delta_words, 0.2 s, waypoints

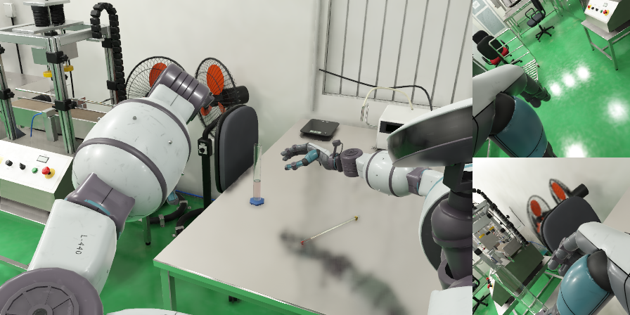R 194 767 1618, -95 32 -1, -4 -7 100, 71, tips 22 12 153, 30 104 155, 6 103 155. L -195 459 834, 0 100 0, 90 0 -44, 119, tips 22 14 152, 30 -130 154, 6 -130 154. Camera 957, 0 42 91, 100 1 0

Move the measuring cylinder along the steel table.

R left 13 down 11 away 11 tipnear 3 cw 4 tipleft 5 open 1t500500500i500500500 L right 0 tipaway 0
